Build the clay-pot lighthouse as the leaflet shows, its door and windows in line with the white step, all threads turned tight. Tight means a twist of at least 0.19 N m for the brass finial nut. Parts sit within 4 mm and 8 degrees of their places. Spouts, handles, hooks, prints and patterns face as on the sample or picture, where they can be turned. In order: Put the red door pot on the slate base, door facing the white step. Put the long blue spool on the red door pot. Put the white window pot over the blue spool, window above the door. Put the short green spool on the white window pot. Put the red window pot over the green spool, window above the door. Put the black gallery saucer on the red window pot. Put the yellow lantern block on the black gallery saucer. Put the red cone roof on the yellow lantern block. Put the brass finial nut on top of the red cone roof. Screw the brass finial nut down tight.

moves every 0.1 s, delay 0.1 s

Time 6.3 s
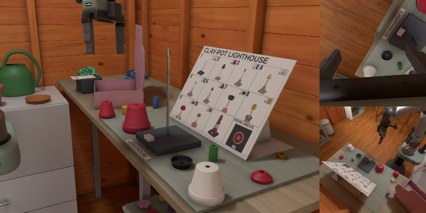C517 R466524454504599485550511586110e373467470

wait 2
R500500501 B500500499
R500500502 B500500498
R500500503500499500500 B501500496
R500500504 B501500495
R501500505500499500500 B501500494
R501500505500498500500 B501500493
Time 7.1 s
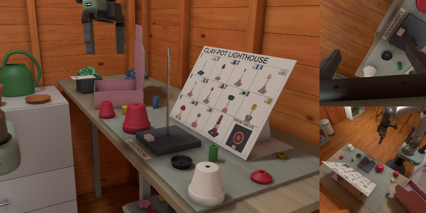C517 R466524454504599485550511586110e373467470

R501500506500498500500 B501500492
R500500507500498500500 B501500492
R500500508500498500500 B501500490
R501500509500498500500 B501500489
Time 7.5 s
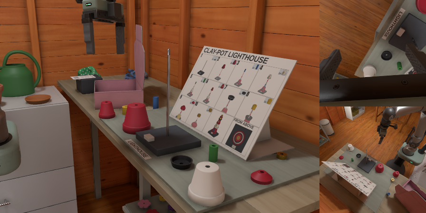C517 R466524454504599485549511586110e373466471

R501500509500498500500 B502500488
R500500510500497500500 B502500487
R501500511500497500500 B502500486
R501500511500497500500 B502500485
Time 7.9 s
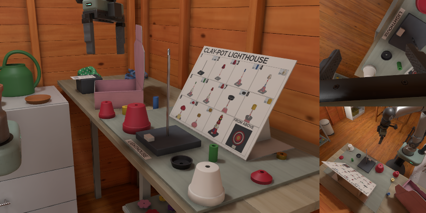C517 R466524454504599485549511586110e373466472

R501500512500497500500 B502500485
R500500513500496500500 B502501484
R500500514500496500500 B502501483
R501500515500497500500 B503500482
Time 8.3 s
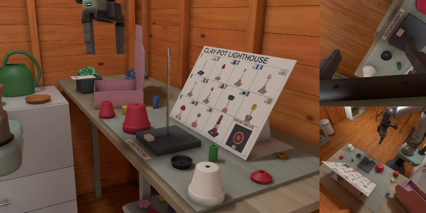C517 R466524455505599485549511586110e373466473

R502500513500497500500 B503500481
R501500515500496500500 B502500480
R501500515500495500500 B502500480
R501500515500495500500 B503501479
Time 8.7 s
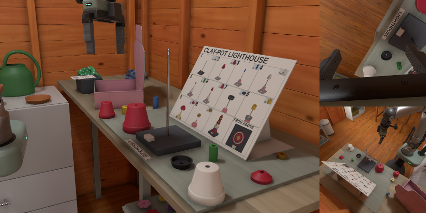C517 R466524454504599485549511586110e373466474

R502500517500496500500 B503501478
R501500517500496500500 B503500478
R501500515501495500500 B503501478
R502500518500495500500 B503501477
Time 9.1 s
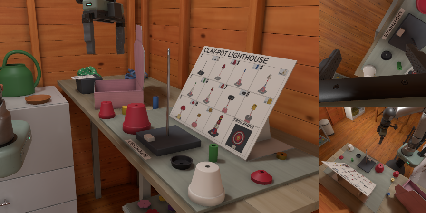C517 R466524454504599485549511586110e374465476

R502500518500496500500 B503500477
R502500516500496500500 B503501477
R501499518500495500500 B503501476
R501500519500495500500 B503501476
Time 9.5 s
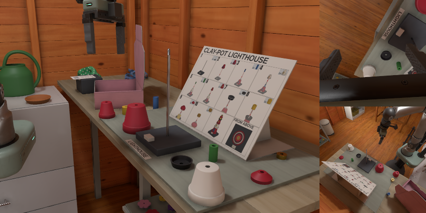C517 R466524455505599485549511586110e374465477

R502501517500495500500 B502501476
R502500519500495500500 B503501476
R502500517500495500500 B503501476
R502500518500495500500 B503501476
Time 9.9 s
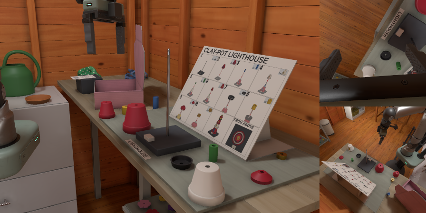C517 R466524455505599485549511586110e374465480

R501500518500495500500 B502501476
R502500517501495500500 B503501476
R502500518500495500500 B503501475
R502500517500495500500 B502502476
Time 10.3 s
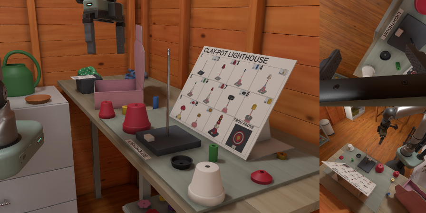C517 R466524455505599485549510587110e375465482

R501499518500495500500 B502502477
R502500517500495500500 B503501477
R503501516500496500500 B503501477
R502500516500496500500 B502502477
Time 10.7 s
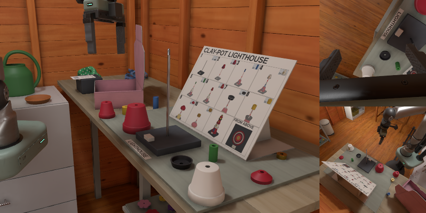C517 R466524455505599485548511587110e375465484

R502499516500495500500e500500509 B502501478
R502500516500495500500e500500510 B502501479
R502501514500496500500e500500508 B501502479
R501499516500496500500e500501508 B502501479
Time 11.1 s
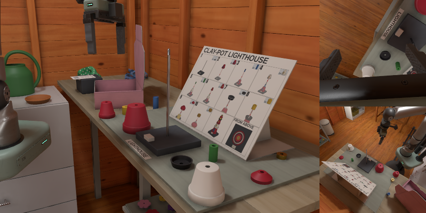C517 R466524456505599485548511587110e376465487

R502500513501496500500e500501507 B502501480
R502500513500496500500e500500506 B502501481
R502500514500496500500e500500507 B502501482
R503501512500497500500e500501506 B501502483
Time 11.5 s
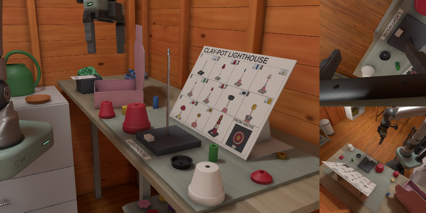C517 R466524455505599485548511587110e377465490

R501500513500497500500e499501506 B501501483
R501500511500497500500e499500506 B501501484
R502500509500497500500e499500505 B501501485
R502499511500497500500e500500505 B502500486
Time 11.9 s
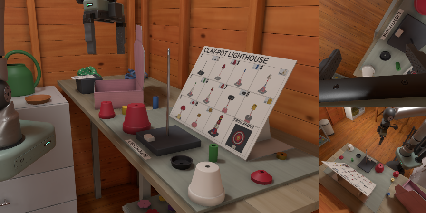C517 R466524456505599485549511587110e377465492

R502500509500497500500e500501504 B501501487
R501500509500497500500e499501504 B500502488
R501500509500498500500e500500504 B501501489
R502501506500498500500 B501500489
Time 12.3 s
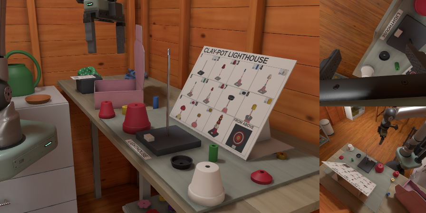C517 R466524456505599485548511587110e378465494

R501500506500498500500 B501500490
R500499507 B500501492
R501500505500499500500 B500501493
R500500506500498500500 B501500494
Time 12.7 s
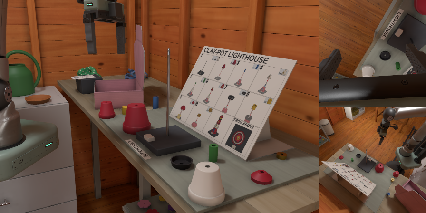C517 R466524456505599485549511587110e378465495

R502501501 B500500495
R501500503 B500500496
hold
R500500501 B500500499
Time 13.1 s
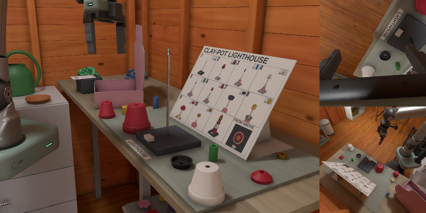C517 R466524456505599485549511587110e379465495

R500500501500499500500
R500500500
hold
hold
R496503505500502500483e497500505
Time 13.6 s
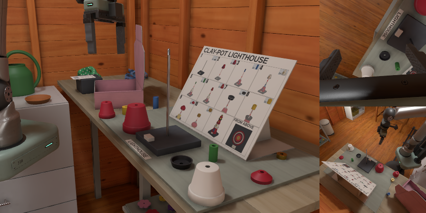C517 R466524456505599485548511587110e379465495

R491507510501505501500e494501508
R488509516502513502500e494500505
R487511518503521503500e496500504
R488511518504526504500e501501503
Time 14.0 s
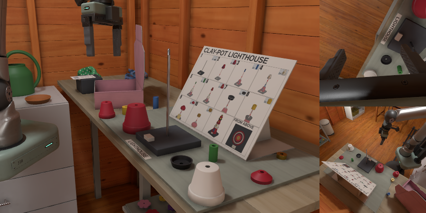C517 R463527460502599487557510582093e377465498

R490510517505529504500e504501501
R493509516506529503500e505500501
R495509516506529503500e505501503
R496510515506529502500e505502506
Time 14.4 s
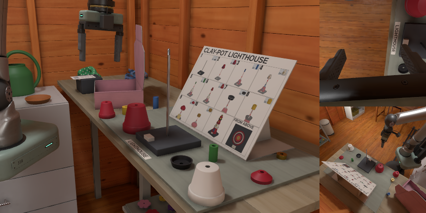C517 R459531468493600495585509552093e377466499

R497510515507529501500e504502510
R499509516507529500500e504503514
R501510516506529500500e503504516
R503510515506529499500e503505518
